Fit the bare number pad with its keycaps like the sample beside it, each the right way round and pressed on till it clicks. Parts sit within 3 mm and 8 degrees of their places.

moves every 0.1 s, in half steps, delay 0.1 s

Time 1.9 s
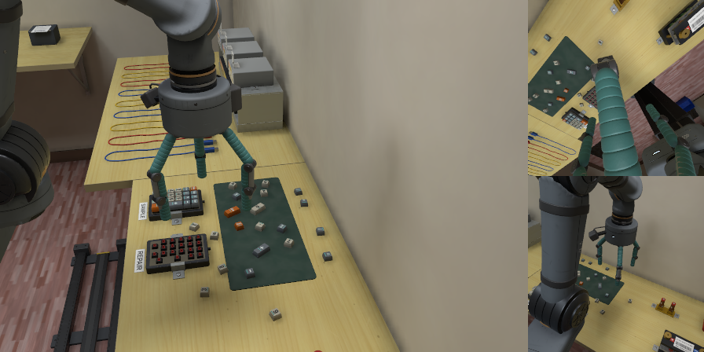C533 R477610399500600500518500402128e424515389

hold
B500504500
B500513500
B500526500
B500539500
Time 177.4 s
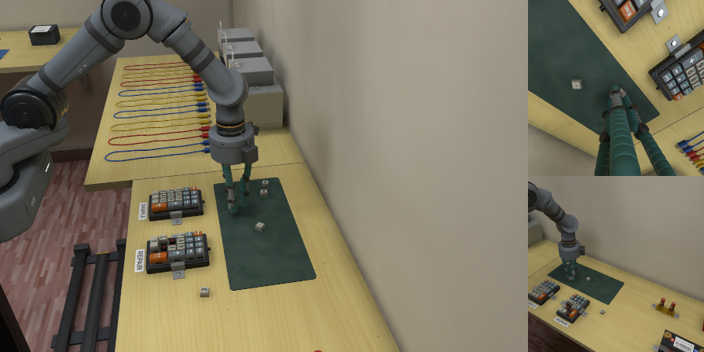C533 R484665474502600504403503476022e440551468

R512498504530476484500
R513498506533472477500
R517500504535472473500e490516450
R518500505537470469500e478534450
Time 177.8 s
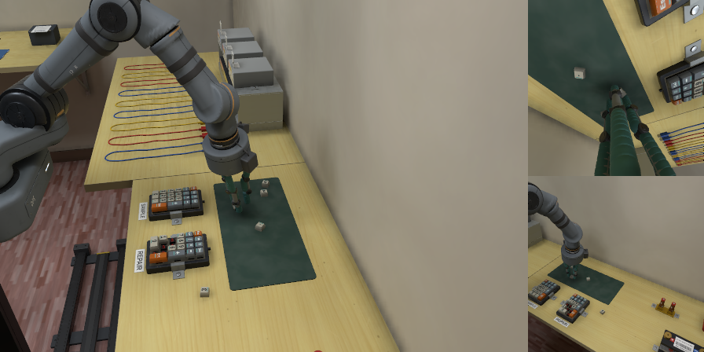C533 R487665475514595529412525460022e437551459

R517496508539466464500
R517496508540466458500
R521496508541468453500
R523494507542470447500
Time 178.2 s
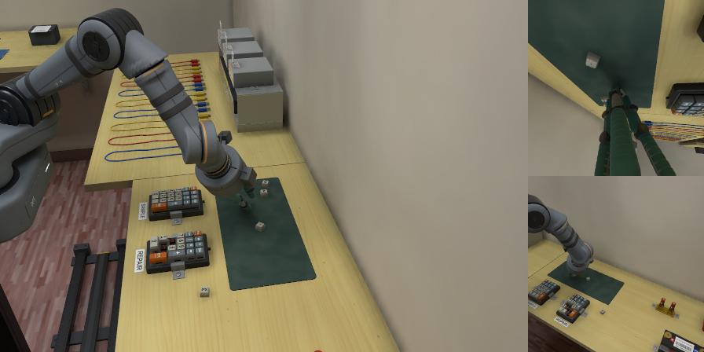C533 R491665477529575560436562454022e436563445

R520492506539474445500
R519492504533480448500
R517494504529484456500
R512496504523488462500
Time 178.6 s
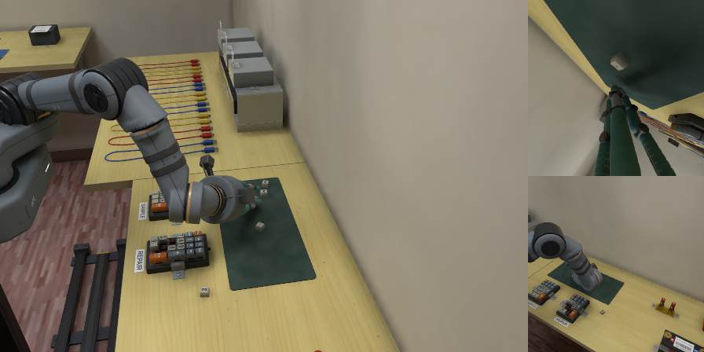C533 R495663478540543581472590466022e438581433

R507498503516492473500
R503500501509496485500
R501508502e496526498
R501514502e495522503
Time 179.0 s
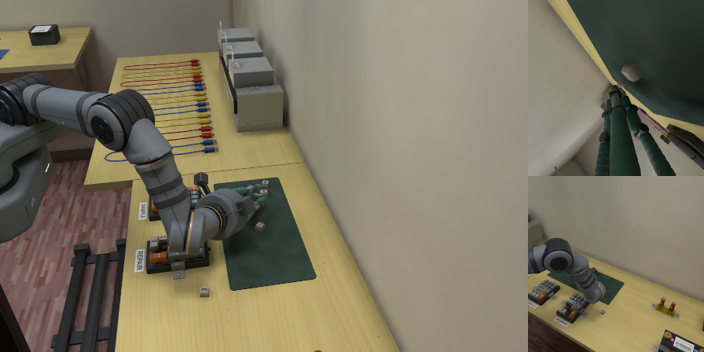C533 R497663478542531586486595473022e439590430

R498518501e500514500
R500516500e505510497
hold
hold
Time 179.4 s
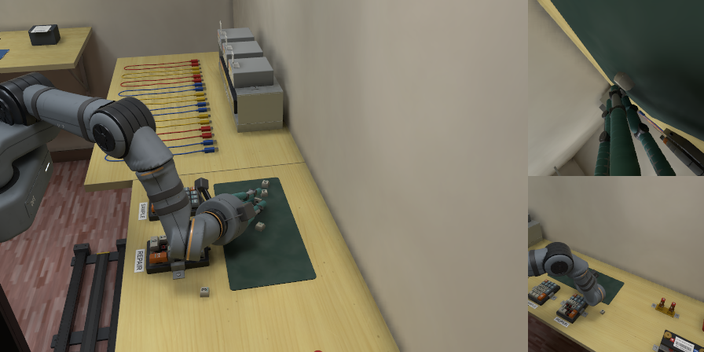C533 R497666478542531586486595473022e440593430

hold
hold
R500502500
R500504500
R500504500
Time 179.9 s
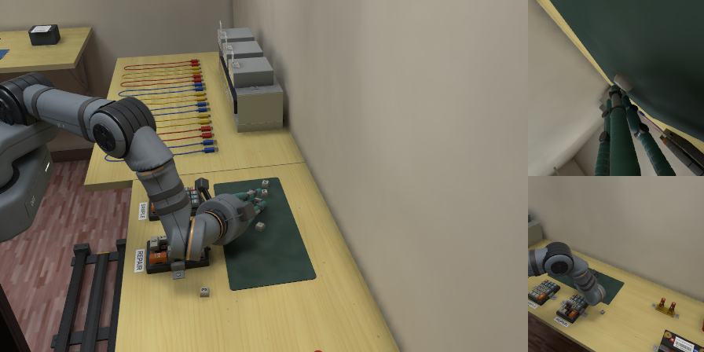C533 R497666478542531585486595472022e440593430

R500504500
R500504500
R500504500
R500504500
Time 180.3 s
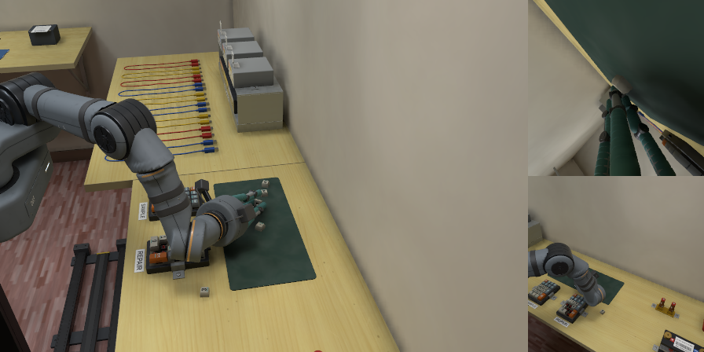C533 R497667478542531585486595472022e440594430

R500500500
hold
hold
hold
